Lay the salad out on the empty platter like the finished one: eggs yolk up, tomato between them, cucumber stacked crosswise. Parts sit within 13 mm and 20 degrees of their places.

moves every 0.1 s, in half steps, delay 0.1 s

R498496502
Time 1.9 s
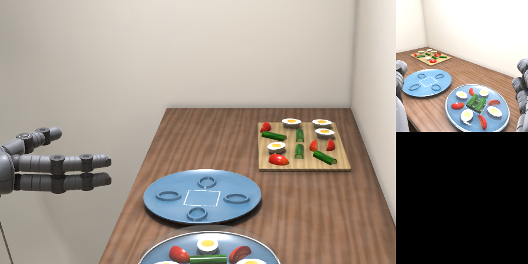C522 R446600479583507556556503417152t500408677i515590678m485590678e293656466

B503502506
B509509520
B517517536
B524524550
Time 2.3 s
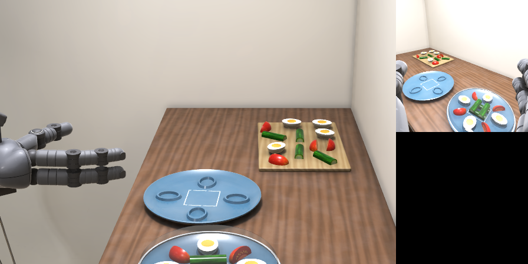C522 R457599491579506561561503421152t500408677i515590678m485590678e306656469

B527527558
B526527557
B523524551
B518518539
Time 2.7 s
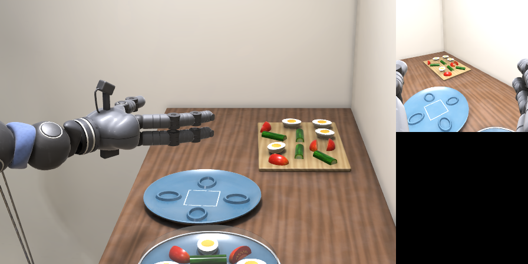C522 R489600530567507573573503432152t500408677i515590678m485590678e342656482

B510510521
hold
hold
hold
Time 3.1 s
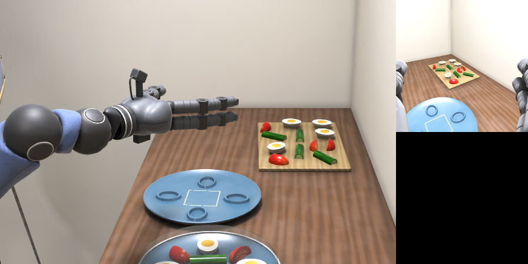C522 R493599538565507576576503435152t500408677i515590678m485590678e349656486

hold
hold
hold
hold
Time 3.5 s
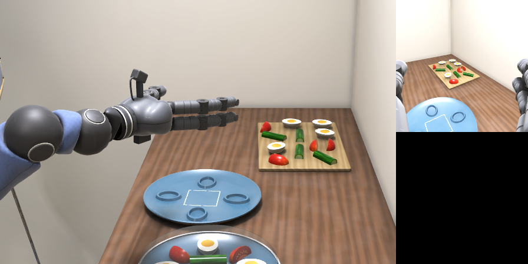C522 R494600539565507576576503435152t500408677i515590678m485590678e350656486

hold
hold
R499498506498500498500t500501500i500499500m500499500
R511502520489500492500t500509500i500491500m500491500
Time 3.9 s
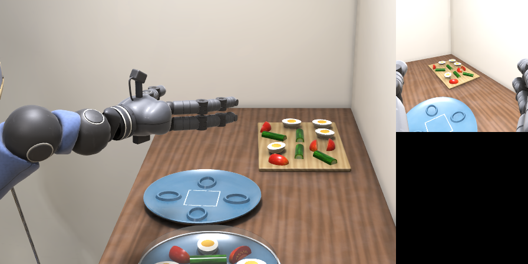C522 R494600539565507576576502435152t500408677i515590678m485590678e350656486

R525508539477500484500t500512500i500488500m500488500
R538514558464498473500t500511500i500489500m500489500
R549520568452496465500t500509499i500490499m500490499
R549524568444496461500t500507500i500489500m500489500
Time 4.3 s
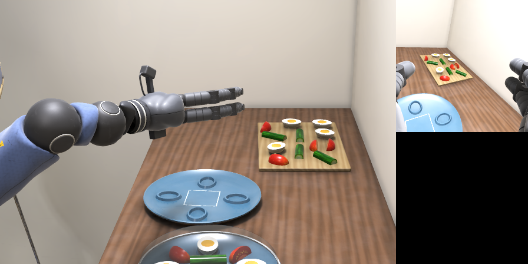C522 R502604550566514574574471440132t500422677i515576679m485576679e358653483

R547524563442494459500t500506500i500489500m500489500
R544526559438490458500t500506500i500488500m500488500
R541526554438488458500t500507500i500489500m500489500
R538526550438486460500t500507500i500489500m500489500
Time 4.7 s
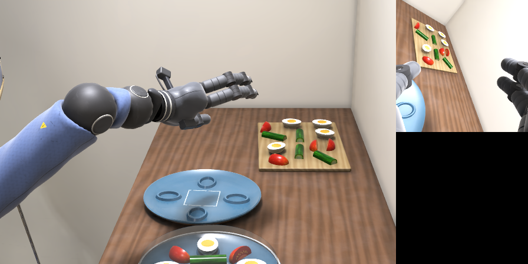C522 R513610563567526570562428468109t500430677i515562678m485562678e369647477

R536526547438486460500t500508500i500489500m500489500
R533524545438482462500t500508500i500495500m500495500
R529524542437480464500t500509500i500495500m500495500
R530524538437478464500t500509500
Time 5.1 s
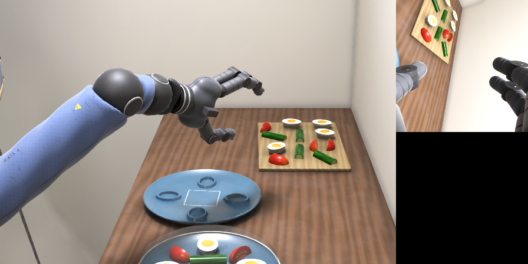C522 R521617572567539563538409515091t500439677i515553678m485553678e382637472

R528524536439476465500t500499500i500498500m500498500
R526522533439472467500t500507499i500491499m500491499e563462491
R525522533439470469500t500503500i500499500m500499500
R525522531440470471500
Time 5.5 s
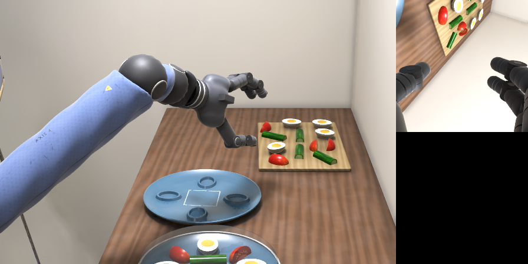C522 R528623579566550556507421561079t500446677i515547678m485547678e397629470

R523522531440468473500t500502500
R521520528440466473500
R520520526441464475500
R520518526443462478500
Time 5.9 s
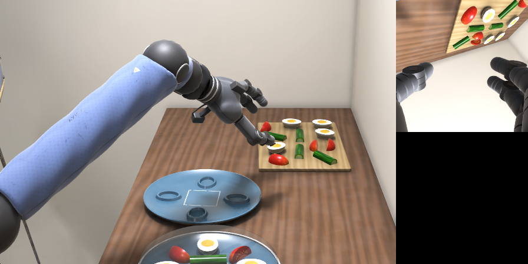C522 R534629585564560548474458587080t500447677i515550678m485550678e412621472

R519518528443460478500
R519518528443458479500
R518518526442458481500
R516516525444456482500
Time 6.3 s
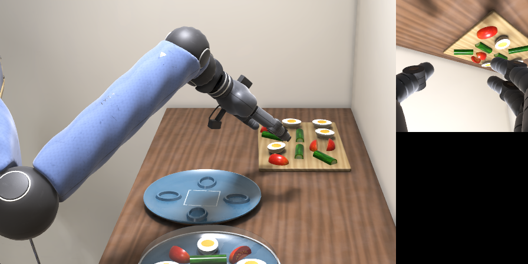C522 R538635591560569539443503582080t500447677i515550678m485550678e427617478

R516516525444454484500e562490542
R516516525446452486500
R518516526447450488500
R516514525447450490500
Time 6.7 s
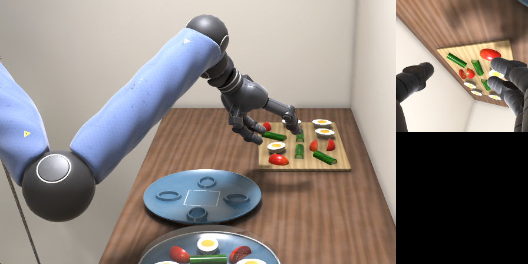C522 R543639596556577530420539546080t500447677i515550678m485550678e440614487

R513514527447450490500
R514512525450450493500e558460537
R514512525454452496500e557434521
R514510525456452496500e558422519
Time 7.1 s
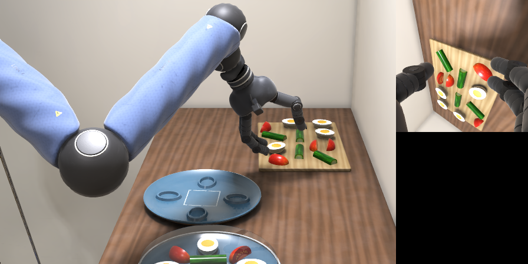C522 R546643601551584520415552495080t500447677i515550678m485550678e454605495

R514510525456450498500e557424524
R513510527457448500500e555424530
R515512531459446503500e556424539
R516512533459444505500e555430546
